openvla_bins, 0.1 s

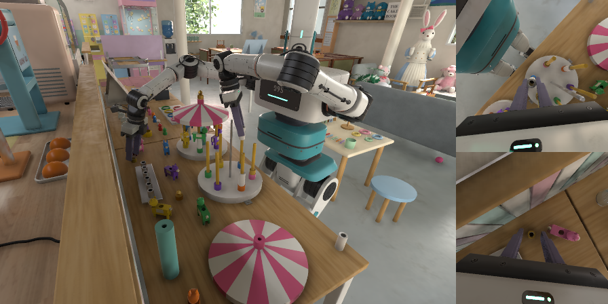R -417 11 1025, -28 82 51, 18 -47 86, 47. L 52 -79 897, 24 87 43, -18 47 -86, 21. Base. Camera 549, 2 -88 -48

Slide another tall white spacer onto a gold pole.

128 130 129 128 128 128 94 128 138 133 128 128 128 0 128 128 128
